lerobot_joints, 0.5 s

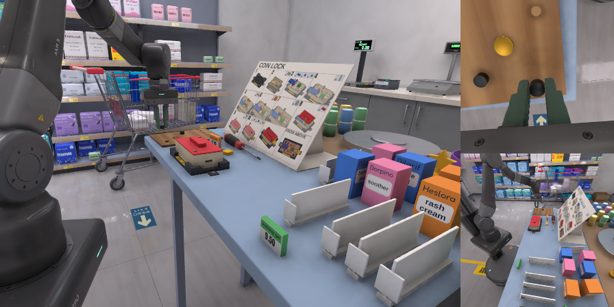R joints -74 37 79 0 64 -36, 270 484 49, 0 0 -100, -94 -34 0, 16. Torso joints 378. Base. Camera 370 -440 266, 14 93 -33, 99 -14 3
{"j1.pos": -73.5, "j2.pos": 36.8, "j3.pos": 78.6, "j4.pos": 0.1, "j5.pos": 64.4, "j6.pos": -36.2, "grip.pos": 15, "t1.pos": 378.0, "forward.pos": 0.0, "left.pos": 0.0, "turn_left.pos": 0.0}

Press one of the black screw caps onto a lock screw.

{"j1.pos": -65.7, "j2.pos": 30.4, "j3.pos": 82.2, "j4.pos": -0.2, "j5.pos": 67.7, "j6.pos": -43.5, "grip.pos": 0, "t1.pos": 378.0, "forward.pos": -0.3, "left.pos": 0.2, "turn_left.pos": 0.0}
